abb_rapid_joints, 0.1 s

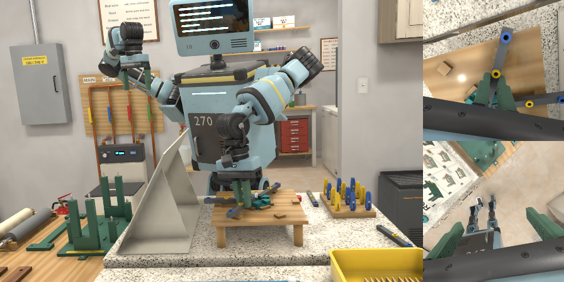R joints 143 43 -90 109 -51 106 -109, 326 -191 1317, 0 0 -100, 0 -100 0, 110. L joints -52 140 37 83 112 -63 30, 522 377 1001, 0 11 -99, 1 -99 -11, 13. Torso joints 505. Base. Camera 1284 817 1336, -81 -56 -18, -56 82 -6
T_ROB_R: MoveAbsJ [142.6,43.2,-90.1,109.0,-50.9,106.0,-108.6], vmax, fine, tool0;
T_ROB_R: g_MoveTo 110.0;
T_ROB_L: MoveAbsJ [-52.3,140.2,36.7,83.5,111.7,-63.2,30.0], vmax, fine, tool0;
T_ROB_L: g_MoveTo 12.8;
Set_torso [505.1];
Set_base [0.0,0.0,0.0];

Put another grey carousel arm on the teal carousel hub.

T_ROB_R: MoveAbsJ [142.5,43.2,-90.1,109.0,-50.9,105.9,-108.7], vmax, fine, tool0;
T_ROB_L: MoveAbsJ [-53.5,137.9,38.3,82.4,114.0,-62.5,26.6], vmax, fine, tool0;
T_ROB_L: g_MoveTo 0.0;
Set_base [-0.2,-0.2,0.0];
